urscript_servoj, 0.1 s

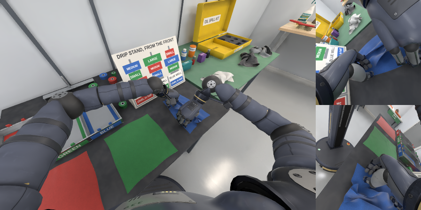R joints 42 53 -44 110 101 -91 -71, 391 -199 16, 0 0 -100, -49 87 0, 11, tips 15 34 124, 21 60 125, 4 60 125, -13 61 122, -28 63 110. L joints 78 8 -90 84 66 -51 20, 520 -145 17, 0 -1 -100, -48 88 -1, 11, tips 15 -33 125, 21 -59 125, 4 -60 125, -13 -61 122, -28 -62 109. Torso joints 641. Base. Head -8 50. Camera 126 -11 508, 64 -9 -77, -14 -99 0
servoj([0.7288, 0.9188, -0.7722, 1.9233, 1.7657, -1.5969, -1.2420]) # right
rq_move(226) # right
set_thumb([0.015, 0.034, 0.124]) # right
set_index([0.021, 0.060, 0.125]) # right
set_middle([0.004, 0.060, 0.125]) # right
set_ring([-0.013, 0.061, 0.122]) # right
set_little([-0.028, 0.063, 0.110]) # right
servoj([1.3581, 0.1404, -1.5736, 1.4735, 1.1575, -0.8947, 0.3448]) # left
rq_move(226) # left
set_thumb([0.015, -0.033, 0.125]) # left
set_index([0.021, -0.059, 0.125]) # left
set_middle([0.004, -0.060, 0.125]) # left
set_ring([-0.013, -0.061, 0.122]) # left
set_little([-0.028, -0.062, 0.109]) # left
set_torso([0.641])
set_base([0.000, 0.000, 0.0000])
set_head([-0.1383, 0.8726])

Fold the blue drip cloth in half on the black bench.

servoj([0.7232, 0.9173, -0.7749, 1.9172, 1.7606, -1.5933, -1.2500]) # right
rq_move(225) # right
servoj([1.3549, 0.1379, -1.5752, 1.4673, 1.1578, -0.8925, 0.3414]) # left
rq_move(222) # left
set_thumb([0.015, -0.034, 0.125]) # left
set_index([0.021, -0.062, 0.126]) # left
set_middle([0.005, -0.061, 0.125]) # left
set_base([0.000, 0.000, -0.0004])
